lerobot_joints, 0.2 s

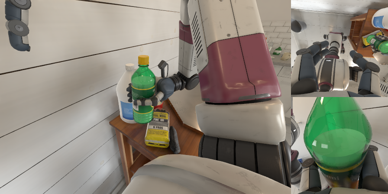R joints 159 20 -53 130 -119 104 101, 361 -307 252, 40 91 -8, 91 -40 0, 32, tips 0 -26 143, 23 23 145, 0 24 145, -23 25 145. L joints 159 -2 72 66 -26 -102 154, 384 -68 445, 0 0 -100, 0 -100 0, 55, tips 0 37 145, 23 -36 146, 0 -36 146, -23 -103 129. Torso joints 203. Camera 133 -71 465, 52 -66 -54, -79 -61 0
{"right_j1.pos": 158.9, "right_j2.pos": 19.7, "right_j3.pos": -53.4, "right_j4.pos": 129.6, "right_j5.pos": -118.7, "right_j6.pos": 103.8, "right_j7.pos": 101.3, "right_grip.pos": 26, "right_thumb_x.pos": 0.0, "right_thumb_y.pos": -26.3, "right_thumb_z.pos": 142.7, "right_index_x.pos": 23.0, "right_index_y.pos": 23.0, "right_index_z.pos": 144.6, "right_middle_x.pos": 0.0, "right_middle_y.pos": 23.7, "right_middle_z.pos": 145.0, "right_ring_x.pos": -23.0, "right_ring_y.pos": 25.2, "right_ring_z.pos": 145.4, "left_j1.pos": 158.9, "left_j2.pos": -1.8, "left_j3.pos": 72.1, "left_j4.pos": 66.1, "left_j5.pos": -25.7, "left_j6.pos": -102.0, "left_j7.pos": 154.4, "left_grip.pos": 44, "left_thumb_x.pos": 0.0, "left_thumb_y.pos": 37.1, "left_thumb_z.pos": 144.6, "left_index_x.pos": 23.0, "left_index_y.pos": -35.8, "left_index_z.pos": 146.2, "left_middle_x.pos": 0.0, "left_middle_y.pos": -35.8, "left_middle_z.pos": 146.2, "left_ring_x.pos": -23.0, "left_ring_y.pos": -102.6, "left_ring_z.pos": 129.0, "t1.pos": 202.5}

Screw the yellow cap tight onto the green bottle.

{"right_j1.pos": 158.0, "right_j2.pos": 14.1, "right_j3.pos": -44.6, "right_j4.pos": 133.5, "right_j5.pos": -116.1, "right_j6.pos": 101.1, "right_j7.pos": 100.5, "right_grip.pos": 14, "right_thumb_x.pos": 0.0, "right_thumb_y.pos": -5.4, "right_thumb_z.pos": 136.0, "right_index_x.pos": 23.0, "right_index_y.pos": 15.9, "right_index_z.pos": 143.2, "right_middle_x.pos": 0.0, "right_middle_y.pos": 11.3, "right_middle_z.pos": 142.6, "right_ring_x.pos": -23.0, "right_ring_y.pos": 11.3, "right_ring_z.pos": 141.8, "left_j1.pos": 158.9, "left_j2.pos": -1.7, "left_j3.pos": 72.2, "left_j4.pos": 66.2, "left_j5.pos": -25.7, "left_j6.pos": -102.0, "left_j7.pos": 154.4, "left_grip.pos": 44, "left_thumb_x.pos": 0.0, "left_thumb_y.pos": 37.0, "left_thumb_z.pos": 144.7, "left_index_x.pos": 23.0, "left_index_y.pos": -36.2, "left_index_z.pos": 146.3, "left_middle_x.pos": 0.0, "left_middle_y.pos": -36.2, "left_middle_z.pos": 146.3, "left_ring_x.pos": -23.0, "left_ring_y.pos": -102.9, "left_ring_z.pos": 128.7, "t1.pos": 202.1}
